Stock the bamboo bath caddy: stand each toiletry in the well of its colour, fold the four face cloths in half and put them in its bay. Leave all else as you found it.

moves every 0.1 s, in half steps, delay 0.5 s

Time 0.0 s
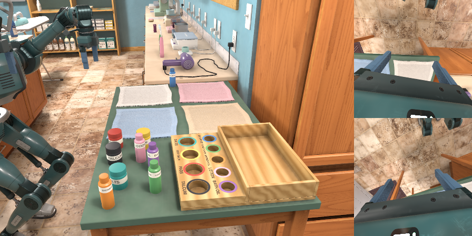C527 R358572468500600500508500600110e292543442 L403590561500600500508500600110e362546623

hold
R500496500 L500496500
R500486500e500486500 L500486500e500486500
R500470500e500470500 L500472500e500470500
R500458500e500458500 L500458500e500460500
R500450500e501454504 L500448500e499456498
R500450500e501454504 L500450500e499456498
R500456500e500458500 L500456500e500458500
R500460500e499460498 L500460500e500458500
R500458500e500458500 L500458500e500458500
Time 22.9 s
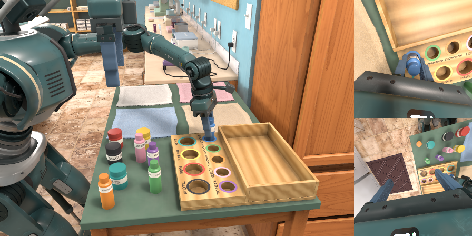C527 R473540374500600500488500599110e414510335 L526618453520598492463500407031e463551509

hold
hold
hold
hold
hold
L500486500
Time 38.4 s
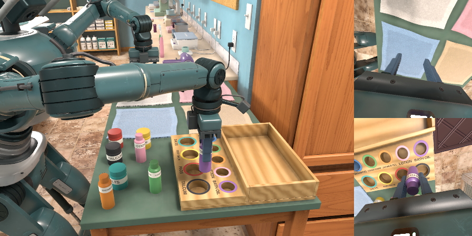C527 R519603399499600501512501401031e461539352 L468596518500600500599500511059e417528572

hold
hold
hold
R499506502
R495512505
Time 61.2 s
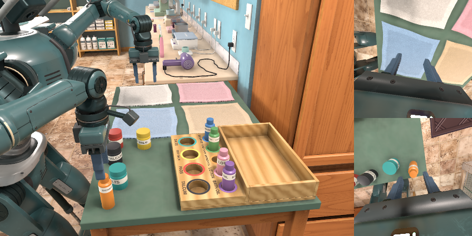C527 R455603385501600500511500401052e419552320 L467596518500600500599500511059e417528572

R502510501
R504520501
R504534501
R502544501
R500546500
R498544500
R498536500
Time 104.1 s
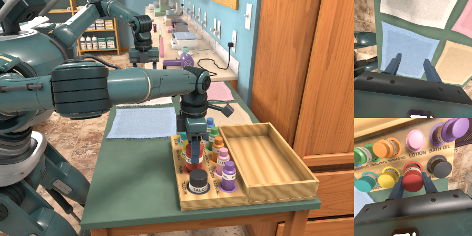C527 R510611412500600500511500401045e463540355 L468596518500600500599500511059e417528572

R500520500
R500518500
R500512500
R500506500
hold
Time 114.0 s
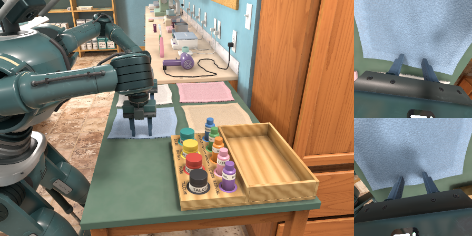C527 R467629473500600505600500506048e476549400 L464630525500600495400500494045e415549579

R500504498498500500497 L500504500500500500497
hold
hold
R500504498500500500497 L500504500500500500497
hold
hold
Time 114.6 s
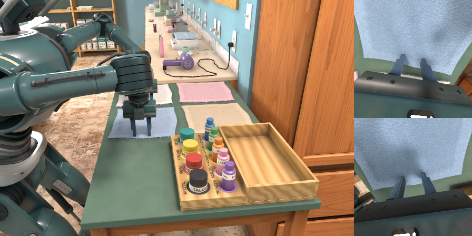C527 R467629473500600506600500506042e476549399 L464630525501600495400500494042e415549579

R500504500500500502496 L500504500500500500496
hold
R500504500498500500497 L500504500499500502497
hold
R500504498500500500500 L500504500500500500500
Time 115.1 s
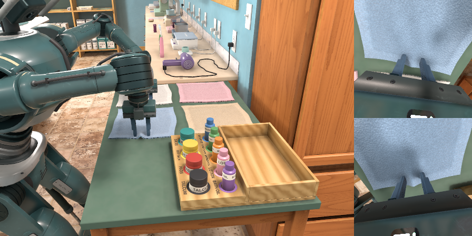C527 R467629473500600505600499506037e476549400 L464630525501600495400500494037e415549579

hold
R500504498500500502497 L500504500500500500497
hold
hold
hold
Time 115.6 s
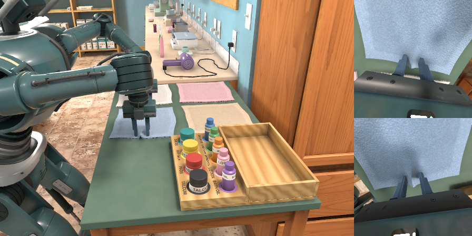C527 R467629473500600505600500506031e476549400 L464630525500600495400500494031e415549579

R500504500498500500496 L498504500500500500496
hold
R500504498500500500497 L500504500500500500497
hold
R500504498500500500497 L500504500500500500497
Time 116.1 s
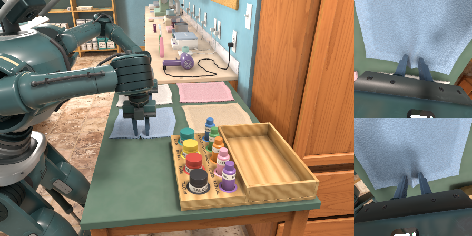C527 R467629473500600506600500506029e476549399 L464630525500600495400500494029e415549579

hold
hold
hold
R500504500498500500496 L498504500500500502496
hold
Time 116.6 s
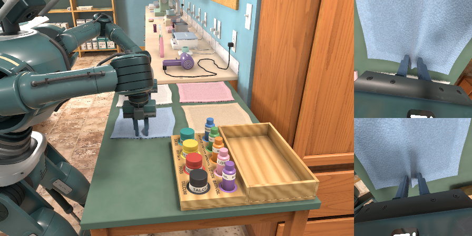C527 R467629473500600506600500506021e476549399 L464630525501600495400500494021e415549579

R500504498500500500497 L500504502500500500497
hold
R500504498500500502497 L500504500500500500497
hold
hold
hold
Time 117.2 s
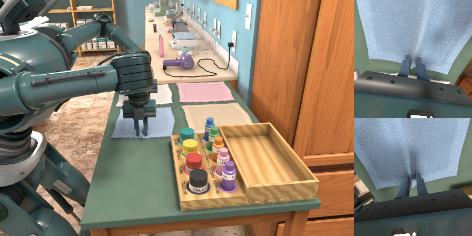C527 R467629473500600505600500506015e476549400 L463630525500600495400500494015e416549579

R502504500498500500497 L498504500498500500497
R502504500498500500505 L498504500498500500505
R500504500500500500505 L500504500500500502505
R500504498500500500505 L500504500500500502505
R500504498500500500505 L500504500500500500505
L498504500
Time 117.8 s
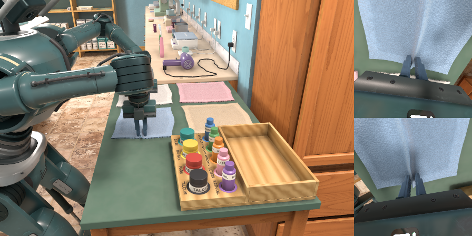C527 R467629473500600506600500506011e476549399 L464630525501600495400500494011e415549579

R502504500500500500505 L498504500500500500505
hold
hold
hold
hold
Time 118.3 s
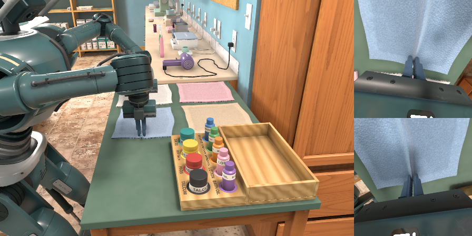C527 R466629473500600506600500506006e476549399 L464630525501600495400500494006e415549579

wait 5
R502496500 L498496500
R502488500 L498488500
R502474500 L498474500
R500464500 L500464500
R500456500 L500456500
R500454500 L500454500
R500452500 L500452500
R500452498e493468496 L500452500
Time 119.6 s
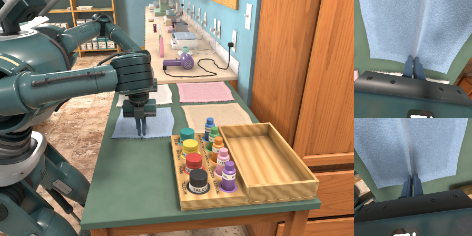C527 R467628473500600506600500506005e476548399 L463629525500600495400500494005e415549579

R500452500 L500452500e492480500
R500452500 L500452500
R502452500 L500454500
R504454499 L502454500
R508454498 L506454499
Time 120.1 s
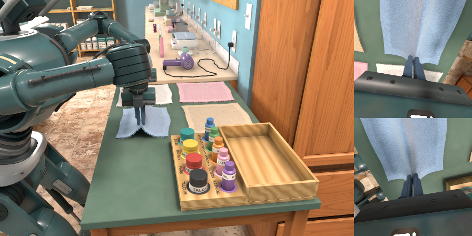C527 R467616473500600506600500506005e475543397 L463618525501600495400500494005e412546580

R514454497 L512452497
R525450494500498500500 L521450493500498500500
R535448492 L529448491
R541446491500498500500 L535446490500498500500e528466477
R541446491498496500500 L537446489500496500500
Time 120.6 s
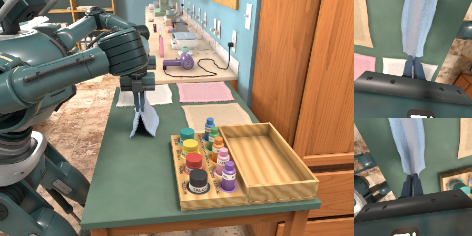C527 R467602472500600506600500506005e473534395 L464603525501600495400500494005e410542580

R541446491 L536446488500496500500
R541448491500496498500 L534448488
R539450491 L533450490500498500500
R535456492500498500500 L529456491500496500500
R529464493 L525464492
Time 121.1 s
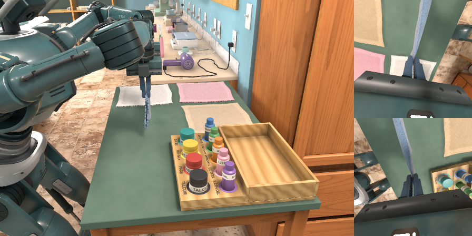C527 R474589471499600506600500507005e471531393 L470591523500600495400500493005e414536577

R523472495500498500500 L519472495
R516480496 L514478497
R510486498 L510486498
L504494499500498500500
R502498500
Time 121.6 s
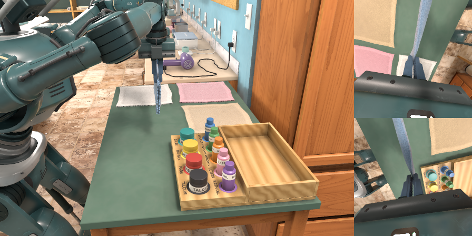C527 R484576468499600505599500510005e470527392 L479577520500600495401500490005e421529571

L500500500
hold
hold
hold
hold
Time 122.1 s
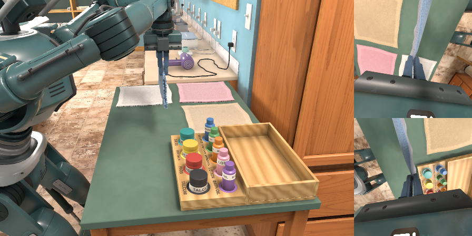C527 R488570467499600505599500511005e469526392 L482572519500600495401500489005e424527568

hold
hold
hold
hold
hold
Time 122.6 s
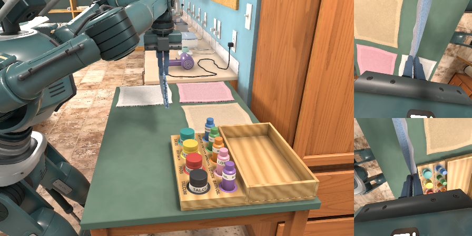C527 R489570467499600505599500511005e469526392 L482572519500600495401500489005e424527568

hold
hold
B502499500
B504498500
B505497500
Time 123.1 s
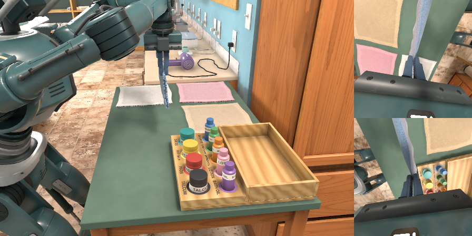C527 R488570467499600505599500511005e469526392 L482572519500600495401500489005e424527568

B505497500
B506497500
B507496500
B508495500
B509495500
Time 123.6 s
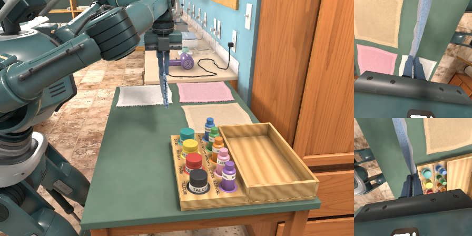C527 R489570467499600505599500511005e470526392 L483572519500600495401500489005e424527568

B509495500
B509495500
B509495500
R500500500 B509495500
B509495500
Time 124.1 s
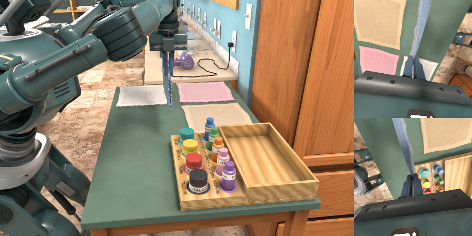C527 R493570465499600505599500511005e474526390 L487572517500600495401500489005e428527566

B508495500
B508496500
B507496500
L500500500 B506497500
B505497500
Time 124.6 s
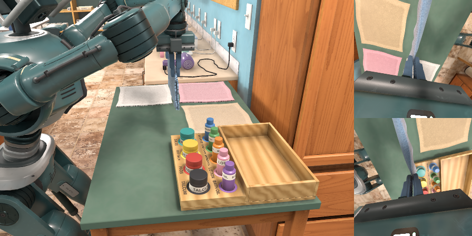C527 R498570463499600505599500511005e479526388 L492572515500600495401500489005e433527564

B504498500
B503498500
hold
hold
hold
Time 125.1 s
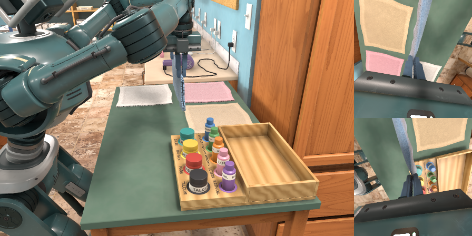C527 R503570461499600505599500511005e483526387 L497572513500600495401500489005e438527562

hold
hold
hold
hold
hold
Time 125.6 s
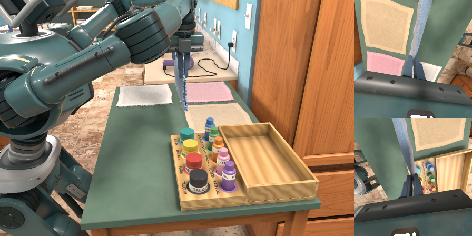C527 R504570460499600505599500511005e485526386 L498572513500600495401500489005e439527561

hold
hold
hold
hold
hold
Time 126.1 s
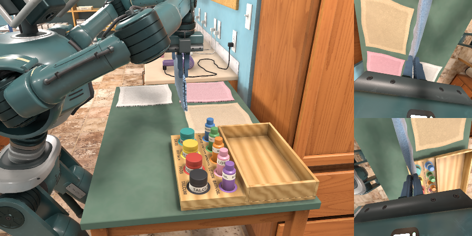C527 R504570461499600505599500511005e485526386 L498572513500600495401500489005e439527561

hold
hold
hold
hold
hold
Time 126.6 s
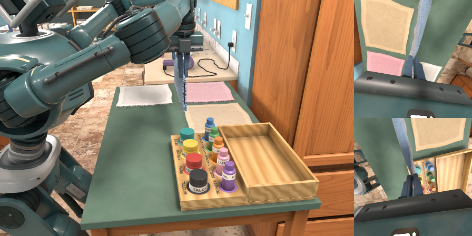C527 R504570461499600505599500511005e485526386 L498572513500600495401500489005e439527561

hold
hold
hold
R505500495 L505500495
R512500489500500498500 L512500489500500498500
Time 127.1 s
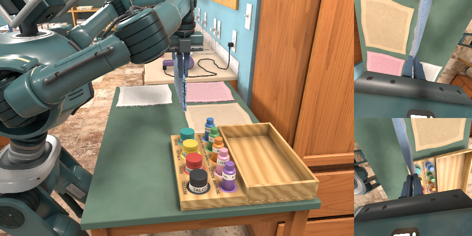C527 R504570461499600505599500511005e485526386 L498572513500600495401500489005e439527561

R519500483501500496500 L519500483501500496500
R524500478501500494500 L524500478501500494500
R530502470501500494500 L530502470500500492500
R537502467500500492500 L537502467500500492500
R544500461502500489500 L544500461500498490500
R549500456502500489500 L549500454499498488500
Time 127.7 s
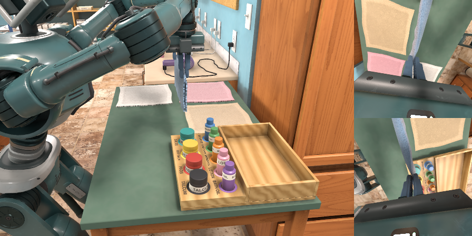C527 R505570460500600505599500511005e485526385 L499572512501600495401500489005e440527561

R554502449501500487500 L554502449501500487500
R559502445501500487500 L558502448501500487500
R559500445501500487500 L559500445499500486500e536488451
R560500447501502485500 L559500445499500486500
R559500445501502485500 L559500445501500485500
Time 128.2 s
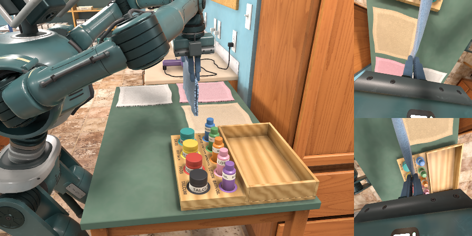C527 R514571451507600506599493511005e485527378 L508572504508600495401507488005e447525555

R559500445501500487500 L559502445501500485500
R559502445503500487500 L559500445501500485500
R559502445501500485500 L559500445501500485500
R561500445501500485500 L559500445501498485500
R560498447501500485500 L559502445499498486500
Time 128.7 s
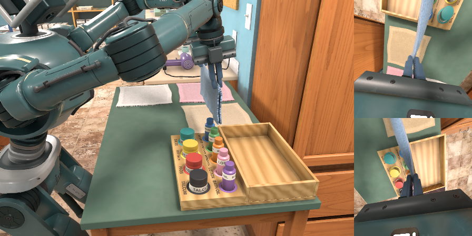C527 R529571437518598507598481510005e484530368 L523572489519598495402519488005e457523542

R560500447503500487500 L560500447499500486500
R559500445501500487500e494506483 L560500447501500485500
R557500446501502485500 L558500448501500487500
R556500450501502485500 L556502448501500487500
R551506455501500487500 L551506455501500485500
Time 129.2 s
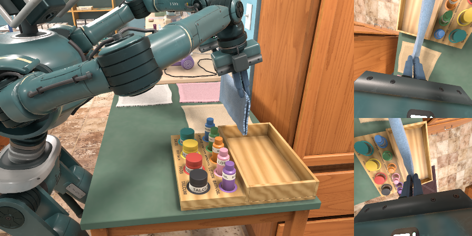C527 R547571421531595509594468510005e482534359 L541573473532595496406532488005e468525523

R547512464501500487500 L545514465501500485500
R538522477501500487500 L540522476501500487500
R532530486501500487500 L534530486501500487500
R525536494503500487500 L527536494501498487500
R518538500502500489500 L520538499499498488500
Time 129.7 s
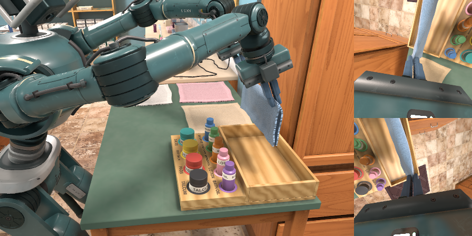C527 R561571408541591509590458509005e481536356 L555573460542591497410541488005e473529507

R515534501502500491500 L515534501500500490500
R513528501500500492500 L513528501501500494500
R509520502501500494500 L511520502501500496500
R506514501 L506512501501500496500
L502506501
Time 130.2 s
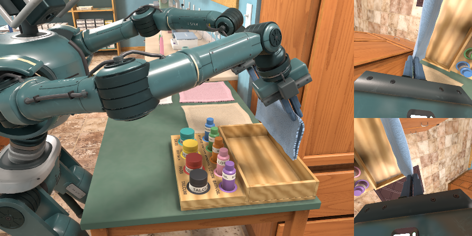C527 R572579402552585511585447508005e482542353 L566580454553585498416553488005e475536499

hold
hold
hold
hold
hold
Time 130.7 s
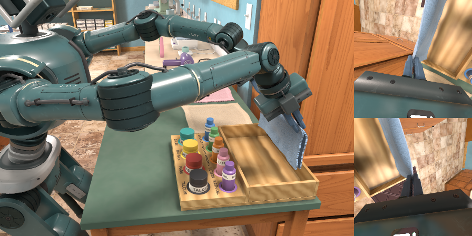C527 R574585402556582511582443508005e482544353 L568586454557582498419557488005e476538499

R500500500
hold
hold
hold
hold
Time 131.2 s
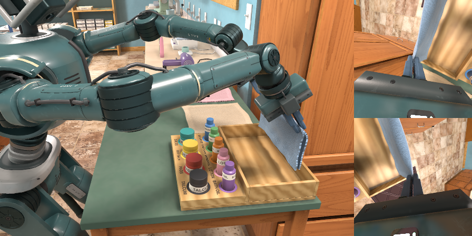C527 R574585402556582511582443508005e482544353 L568586454558582498419557488005e476539499

R502504500501500496500 L504506499500500498500
R506510501 L508510500501500496500
R510518500501500494500 L512516499501500494500
R510520500500500492500 L516520498500500492500
R512524499502502491500 L516524500502500491500
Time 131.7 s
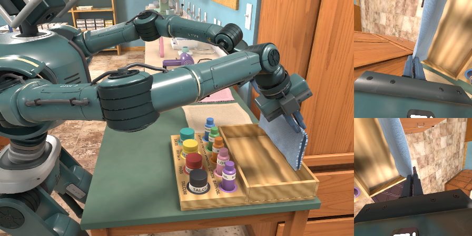C527 R574585402556582511582443508005e482544353 L568586454558582498419557488005e476539499

R512524499502500491500 L516524500502500491500
R512524499501500494500 L516524500501498494500
R510524500501500496500 L515522501501500494500
R511524502501500496500 L510524500
R506524501 L506524501500500498500
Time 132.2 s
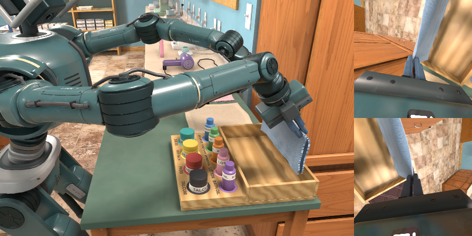C527 R576588402560579512579439507005e482546352 L571590454561579498421561489005e477541499

R502524501 L502522501
R498522500499500502500 L498522500
R492518500499500504500 L492520500499500504500
R485514497499500506500 L487516499500500508500
R483514498500500508500 L483512498500500508500
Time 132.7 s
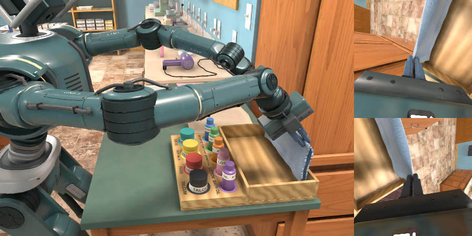C527 R579595402564576512576435506005e483550352 L575597454565576499424565489005e477545497

R485514497498500509500 L483512498500500508500
R487514497498500509500 L485512499498500509500
R485514499500500510500 L487514499498500511500
R485514499500500510500 L487514497498500511500
R487512497498500509500 L487514497500502510500
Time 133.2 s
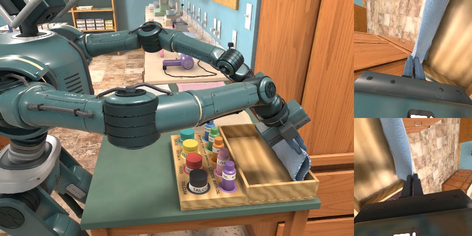C527 R578600401561578512578438507005e483552352 L573602454562578499422562489005e478548497

R487512499498500509500 L485514499500500508500
R487512499498500509500 L487512499498500509500
R491510498499500506500 L490510500
R494506499499500506500 L494508499499500504500
Re501492504
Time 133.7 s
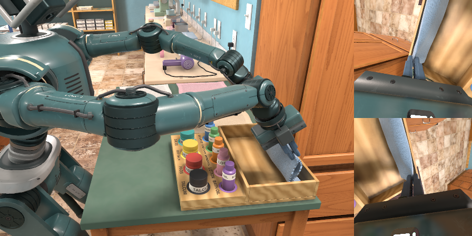C527 R574604401554583511583445507005e483553352 L569606453555583498417555488005e478549497

R498500500 L498500499500500502500
hold
hold
hold
hold
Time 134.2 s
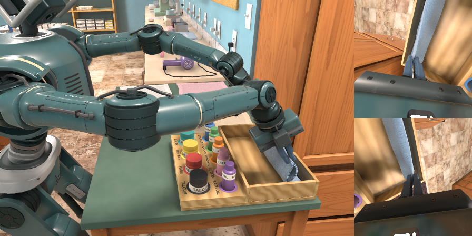C527 R571607401549587510587451508005e483552352 L567608453551586497414550488005e478550498

R496504499500500502500 L498504499499500502500
R494508499499500504500 L494508499499502504500
R489512498500500508500 L487512499498502509500
R485516499498500511500 L485516499496500511500
R483518498499500513500 L483518498497500513500
R481518498499498513500 L483518498497502513500
R483516498499498513500 L481518498497502513500
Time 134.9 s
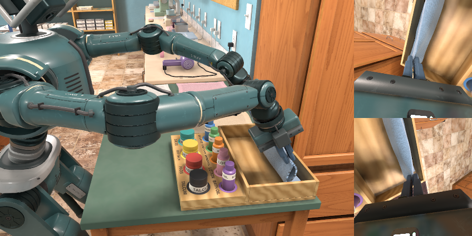C527 R571607401548587510587451508005e483552352 L566609453550587497414549488005e478550498

R483518498499500513500 L481518498497500513500
R483518498499500513500 L483518498497500513500
R481518498497500513500 L483518498496502511500
R483516498497500513500 L483516498496502511500
R485516497498500511500 L484514500498500511500
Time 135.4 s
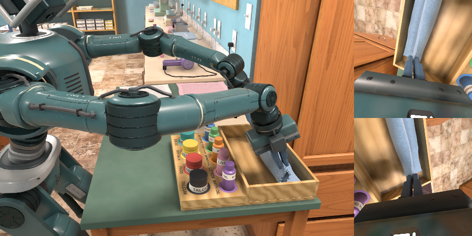C527 R567611400540591510591459509005e483553353 L562613452541591494409540488005e478552498

R485514497500500510500 L485514497498500511500
R485514497498500511500 L485514497498502511500
R485514499498500511500 L485514499498502509500
R485514499498500509500 L485512499498500509500
R485512497500500508500 L485512499498500509500
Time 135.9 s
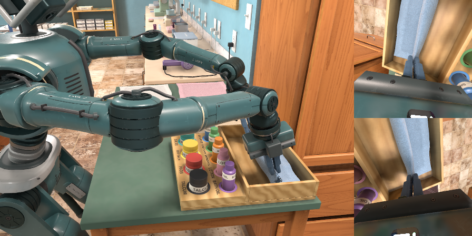C527 R562616400529595508595470510005e484554354 L558617452531595491405530488005e479555498

R485512497500500510500 L485512497498502509500
R485512497498500511500 L485514497498502511500
R485512499498500509500 L485512499498500511500
R487510499499500506500 L487510499497500507500
R492508500499500506500 L492508500499500504500
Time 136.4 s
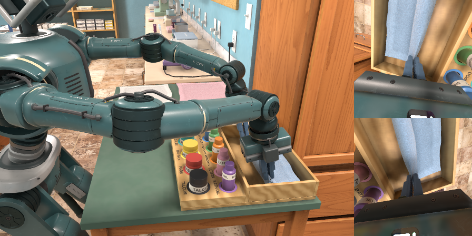C527 R558620399520598507597480510005e484556355 L553621452522597489403520488005e479557497

hold
hold
L498502500
hold
hold
